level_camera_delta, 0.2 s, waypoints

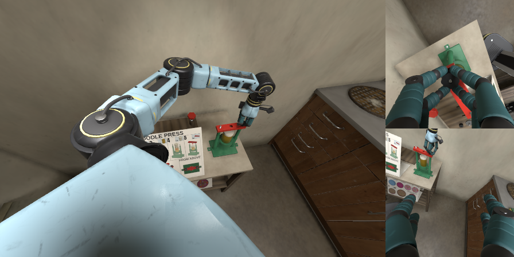R 523 303 -58, -11 58 81, 89 -31 34, 112, tips 19 -66 131, 19 66 131, -19 66 131, -19 -66 131. L 251 508 401, -1 100 1, -31 0 -95, 3, tips 20 7 130, 19 -11 132, -19 -6 129, -19 12 132. Base. Head 49 54. Camera 756, 0 81 58, 100 0 0

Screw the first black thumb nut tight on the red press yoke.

R500500500500500500500 L500500500500536500499t499501500i500502499m500498501r500498498 B500500499 E499500
